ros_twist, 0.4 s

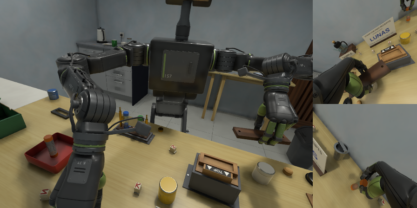R 656 -181 109, 0 0 -100, 100 0 0, 17, tips 15 30 124, 24 60 126, 6 64 125, -9 40 62, -21 40 56. L 411 258 174, -2 -1 -100, -100 7 1, 38, tips 16 -19 124, 25 -72 125, 6 -72 125, -10 -43 56, -22 -42 51. Base. Camera 811 -63 466, -88 -4 -48, -8 99 7

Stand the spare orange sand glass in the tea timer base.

right_twist: {linear: {x: 0.000, y: -0.001, z: 0.012}, angular: {x: 0.00, y: 0.00, z: 0.00}}
right_gripper: {position: 0.002}
right_thumb: {thumb_x: 0.000, thumb_y: 0.000, thumb_z: 0.000}
right_index: {index_x: 0.000, index_y: 0.000, index_z: 0.000}
right_middle: {middle_x: 0.000, middle_y: 0.000, middle_z: 0.000}
right_ring: {ring_x: -0.002, ring_y: 0.002, ring_z: -0.011}
right_little: {little_x: -0.002, little_y: 0.000, little_z: -0.007}
left_twist: {linear: {x: 0.000, y: 0.000, z: 0.000}, angular: {x: 0.00, y: 0.00, z: 0.00}}
left_gripper: {position: 0.023}
left_thumb: {thumb_x: 0.000, thumb_y: 0.000, thumb_z: 0.000}
left_index: {index_x: 0.000, index_y: 0.000, index_z: 0.000}
left_middle: {middle_x: 0.000, middle_y: 0.000, middle_z: 0.000}
left_ring: {ring_x: 0.000, ring_y: 0.000, ring_z: 0.000}
left_little: {little_x: 0.000, little_y: 0.000, little_z: 0.000}
cmd_vel: {linear: {x: 0.000, y: 0.000}, angular: {z: 0.000}}
